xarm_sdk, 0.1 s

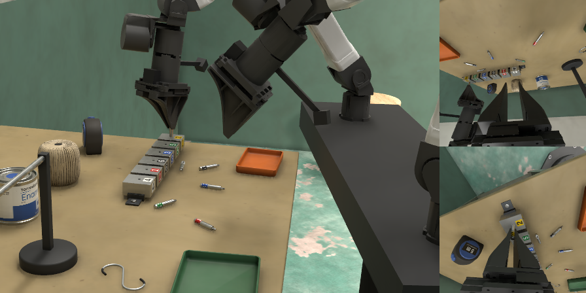R 471 -199 61, 11 14 -98, -79 61 0, 7. L 359 97 143, 59 -23 -77, 36 93 0, 23. Camera 419 1121 461, -4 -95 -32, -100 2 4
right.set_servo_cartesian([470.9, -199.4, 60.8, -179.9, 10.0, -127.5])
right.set_gripper_position(75)
left.set_servo_cartesian([359.1, 96.9, 143.5, 179.9, 39.5, 159.1])
left.set_gripper_position(265)

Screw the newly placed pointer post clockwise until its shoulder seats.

right.set_servo_cartesian([470.6, -199.1, 60.8, -179.9, 10.0, -152.9])
right.set_gripper_position(0)
left.set_servo_cartesian([359.0, 97.1, 143.2, 179.9, 39.4, 159.1])
